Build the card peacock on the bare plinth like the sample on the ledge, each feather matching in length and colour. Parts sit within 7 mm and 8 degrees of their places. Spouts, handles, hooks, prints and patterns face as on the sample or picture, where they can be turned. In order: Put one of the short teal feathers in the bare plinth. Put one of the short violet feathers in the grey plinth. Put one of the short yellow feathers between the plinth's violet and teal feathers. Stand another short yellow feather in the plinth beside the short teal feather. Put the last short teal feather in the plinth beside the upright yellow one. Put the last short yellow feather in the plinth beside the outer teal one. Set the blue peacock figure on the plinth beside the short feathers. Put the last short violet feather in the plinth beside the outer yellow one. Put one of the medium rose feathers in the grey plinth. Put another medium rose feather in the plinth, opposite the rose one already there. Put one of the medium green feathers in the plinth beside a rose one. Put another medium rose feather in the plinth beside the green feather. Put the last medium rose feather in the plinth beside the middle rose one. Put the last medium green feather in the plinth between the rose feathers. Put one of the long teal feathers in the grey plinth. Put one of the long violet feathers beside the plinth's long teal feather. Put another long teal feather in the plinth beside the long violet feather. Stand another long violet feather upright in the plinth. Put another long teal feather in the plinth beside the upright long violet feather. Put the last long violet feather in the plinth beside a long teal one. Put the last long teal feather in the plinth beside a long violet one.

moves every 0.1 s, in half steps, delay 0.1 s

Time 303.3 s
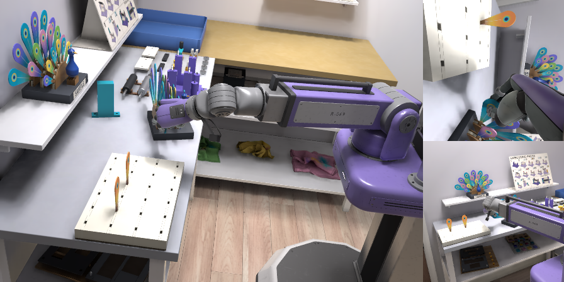C531 R485656529480566572404503471000t514541621i524554621m505553623r492528565l484531556e545621511

R500504510
R500502512500500502500t501513495
R500502510
hold
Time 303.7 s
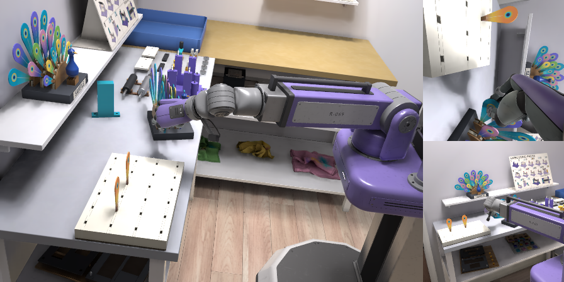C531 R485656531480566572404502471000t514541621i524554621m505553623r492528565l484531556e545622512

R502500504
hold
hold
R500498502
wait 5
Rt500507497i499498499m500496498r500500499
R502500502t501500500i500499500m500501500r500500499
